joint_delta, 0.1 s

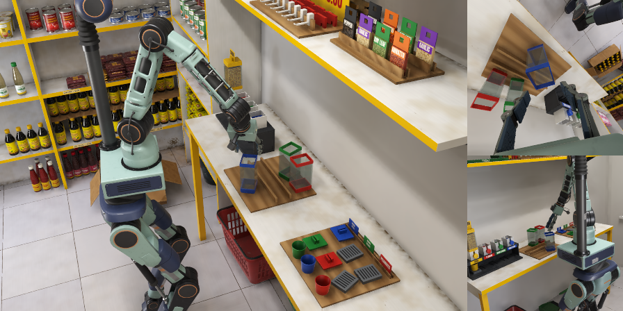R joints 25 14 -1 126 43 48 -120, 428 -39 198, 23 45 -86, -89 46 0, 76. Torso joints 370. Base. Camera 46 -1568 1226, 17 81 -56, 97 -23 -3

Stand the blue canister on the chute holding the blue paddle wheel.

R508515500495499508473500 B500500500
